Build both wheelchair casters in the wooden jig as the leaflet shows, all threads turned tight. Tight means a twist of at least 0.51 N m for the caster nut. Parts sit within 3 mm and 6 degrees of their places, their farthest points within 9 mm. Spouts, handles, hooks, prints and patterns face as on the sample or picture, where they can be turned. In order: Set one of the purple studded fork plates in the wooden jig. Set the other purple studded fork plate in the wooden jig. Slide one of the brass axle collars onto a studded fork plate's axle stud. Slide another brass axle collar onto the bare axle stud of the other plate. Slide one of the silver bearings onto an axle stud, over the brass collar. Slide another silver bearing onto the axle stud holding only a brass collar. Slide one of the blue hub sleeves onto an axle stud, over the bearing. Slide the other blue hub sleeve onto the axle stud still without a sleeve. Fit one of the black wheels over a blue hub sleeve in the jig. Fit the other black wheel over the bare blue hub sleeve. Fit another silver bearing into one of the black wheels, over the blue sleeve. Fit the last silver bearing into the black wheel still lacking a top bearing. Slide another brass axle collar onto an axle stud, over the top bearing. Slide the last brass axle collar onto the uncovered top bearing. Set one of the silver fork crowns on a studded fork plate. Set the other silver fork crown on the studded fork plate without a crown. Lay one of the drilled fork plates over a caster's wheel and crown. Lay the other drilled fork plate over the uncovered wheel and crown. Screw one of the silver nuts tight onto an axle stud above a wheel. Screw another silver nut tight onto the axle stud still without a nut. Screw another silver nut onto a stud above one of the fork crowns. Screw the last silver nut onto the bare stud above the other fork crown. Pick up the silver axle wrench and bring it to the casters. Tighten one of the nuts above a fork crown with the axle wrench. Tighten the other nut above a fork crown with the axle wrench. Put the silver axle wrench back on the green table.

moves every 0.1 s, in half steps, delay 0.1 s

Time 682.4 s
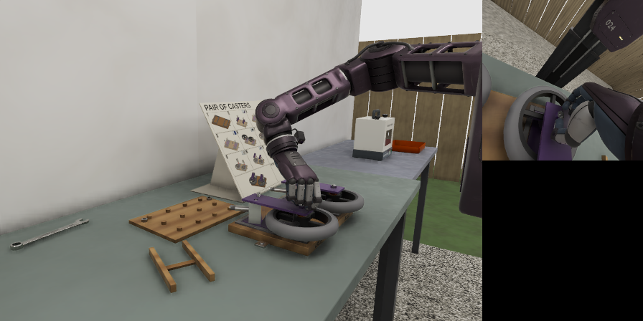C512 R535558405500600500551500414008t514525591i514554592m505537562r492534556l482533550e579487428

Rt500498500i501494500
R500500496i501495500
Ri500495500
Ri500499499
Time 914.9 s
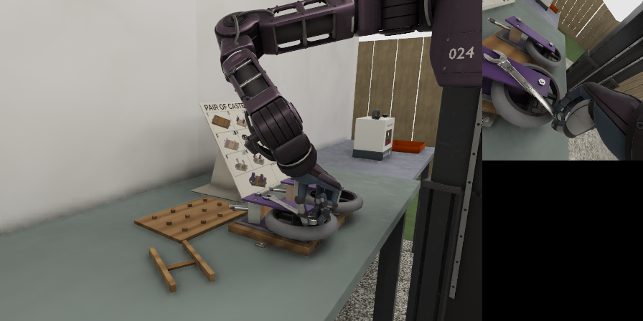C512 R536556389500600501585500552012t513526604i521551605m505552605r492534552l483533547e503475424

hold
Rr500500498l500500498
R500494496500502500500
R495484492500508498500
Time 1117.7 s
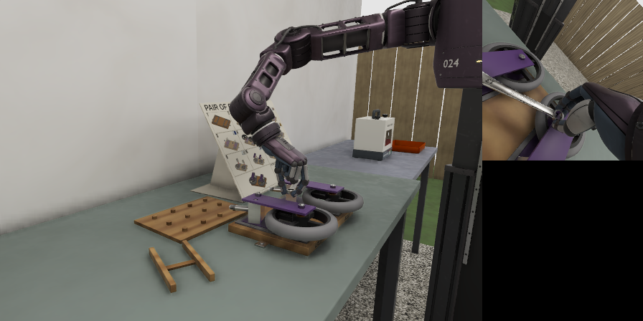C512 R532552418500600500592500460011t512527605i520552605m506549605r492536547l482535543e537473472

R550498494500470500500
R550500498500468500500
R550500500500468500500e496492482
R552498501500468500500t504512497
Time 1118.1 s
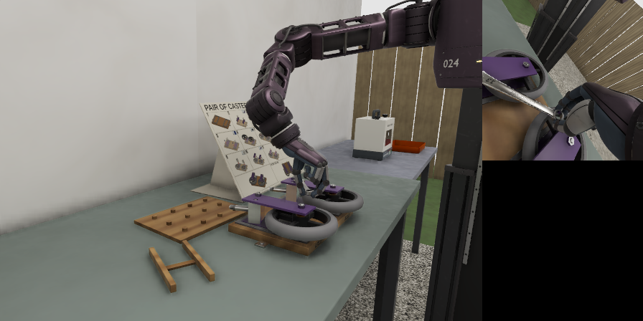C512 R543552417500600500599500484011t512527605i520552605m506549605r492536547l482535543e537472469

R553498503500466500500
R551498507502468500500
R545498510502470500500
R541498510500474498500
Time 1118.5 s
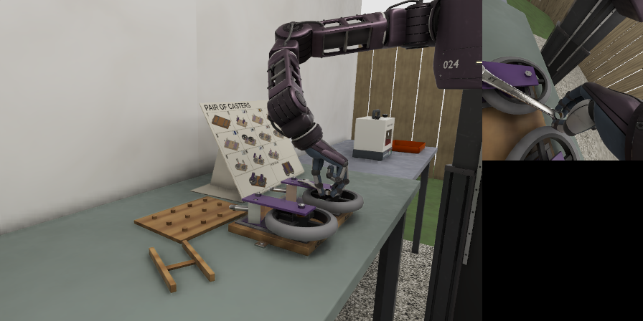C512 R553552418500600500600500507011t513527605i520552605m506549605r492536547l482535543e537471467

R537500509500476498500
R533500511500478500500
R529498509500482500500e499492492
R523498510500484500500
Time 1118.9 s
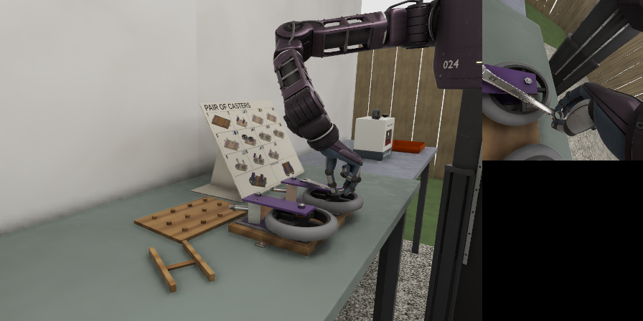C512 R559552420500600500598500521011t513527605i520552605m506549605r492536547l482535543e537471466

R514500505
R506500501
hold
hold
hold
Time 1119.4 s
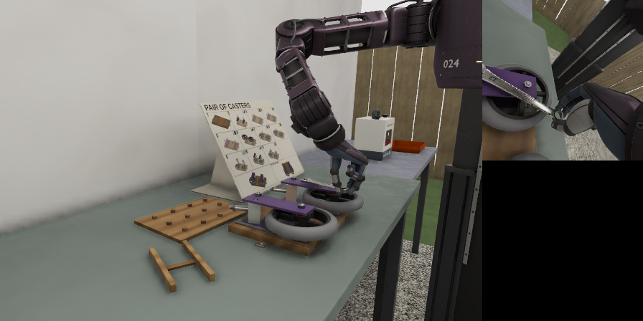C512 R561552422500600500596500527011t513527605i520552605m506549605r492536547l482535543e537470465

R506498499500496500500
R510498503500492502500
R515500507500488502500
R517502509502486500500
R517506509502484500500
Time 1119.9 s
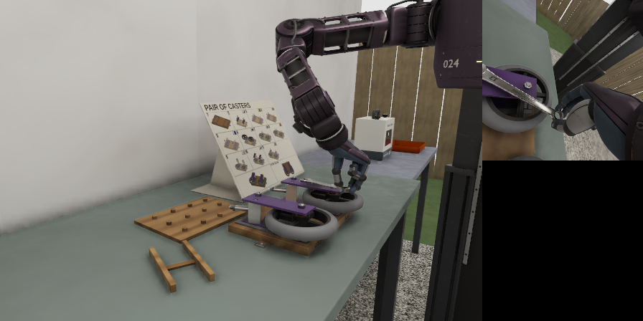C512 R562552422500600500595500531011t513527605i520552605m506549605r492536547l482535543e537469465

R515510507500488500500
R510512505500492500500t502512496
R509514505500494500500
R506512501
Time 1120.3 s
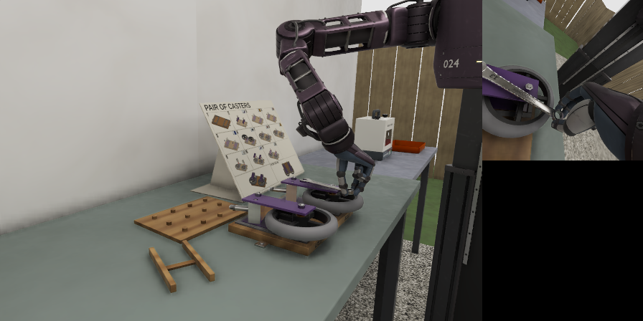C512 R565554424500600500592500540011t513527605i520552605m506549605r492536547l482535543e537471463

R504508500
hold
hold
hold
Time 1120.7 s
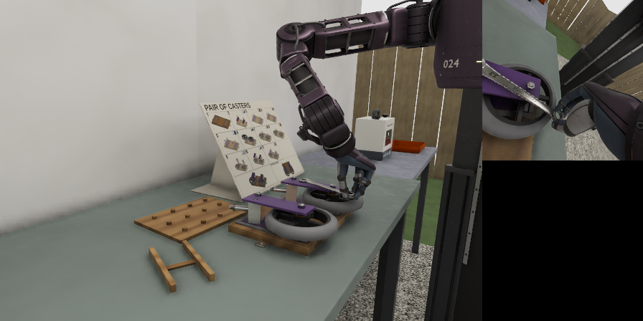C512 R565556424500600500591500541012t513526605i520552605m506549606r492536547l482535543e537472463

R502500498t501506499i499495499m500499500
Rt501500500i500499500m500499500
Rt500498500i500502500m500502500
Rt500496500i500504500m500504500
Rt500491499i500510499m500513499r500500501l500500501
Ri500509500r500497503l501498502
Rt500495500i500505500m500508500r500498505l500498504
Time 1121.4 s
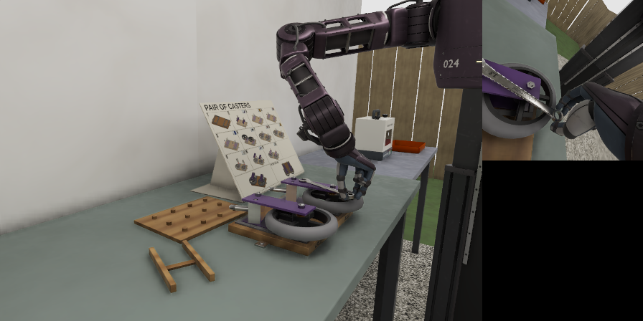C512 R565556424500600500591500541029t513519604i520561605m506559605r492535548l482534544e537472463

Rr500499503l500499503
Rr500500502l500500502
Rm500499500r500501503l500500501
Rl500500501
Rl500500501
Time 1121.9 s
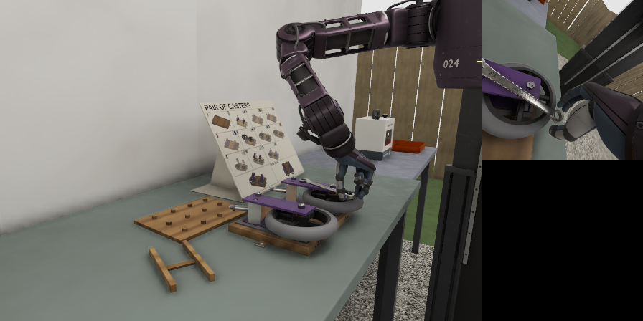C512 R565556424500600500591500541032t513517605i520562605m506562606r492534552l482533547e537472463

R502500500500492502500r500500502l500500501
R502500502500480502500l501500501
R500500502500470500500r500499502l501500502e500492478
R500500502500468500500
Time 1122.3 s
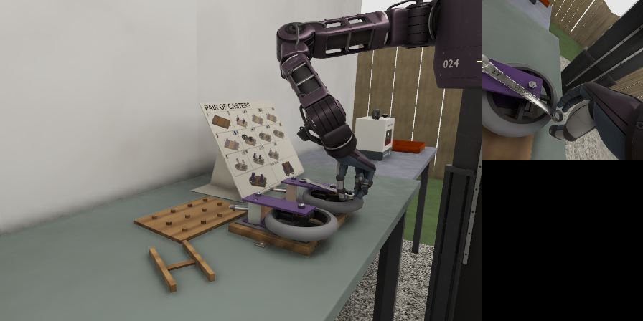C512 R565556425499600500588500547032t513517605i520562605m506561606r492535555l482533548e537472462

R500500502500474500500
hold
hold
hold
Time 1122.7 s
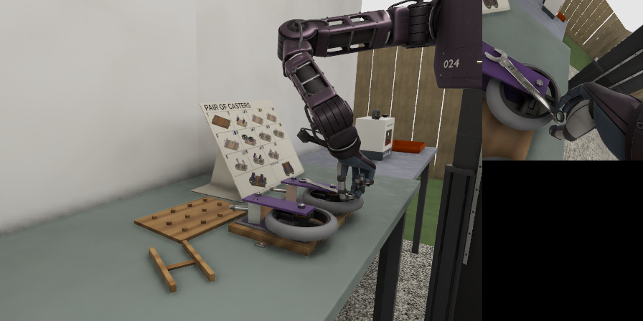C512 R565556425500600500579500561032t513517605i520562605m506561606r492534556l482533550e537471458

hold
Rt500506500i500495500m500494500
hold
R502500500t500506500i499495500m500494500
Rt500505500i499495500m500494500
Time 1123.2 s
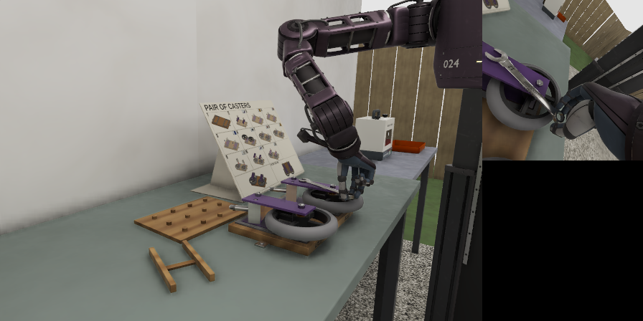C512 R565556425500600500579500561022t513522605i520558605m506556606r492534556l482533550e537471458

Rt500505500i500495500m500494500
Rt500505500i500495500m500494500
Rt500500499i500495500m499499499
Rt500500499i500495500
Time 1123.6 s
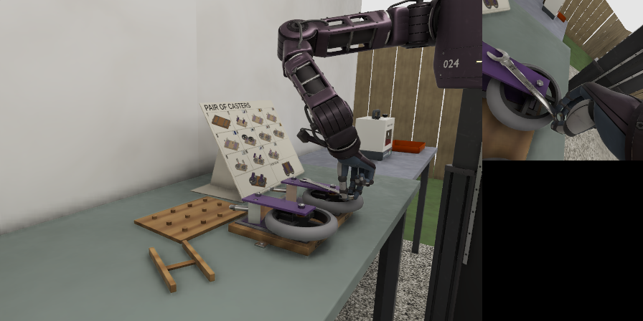C512 R565556425500600500579500561015t513525605i520552605m506552606r492534556l482533550e537471458

Rt500507498i500498499m499495498r500500499
Rt501516496i499496498m500492497r500500498l500500499
Rt502523493i499494497m500490496r500500497l500500498
Rt502522492i498492497m500489495
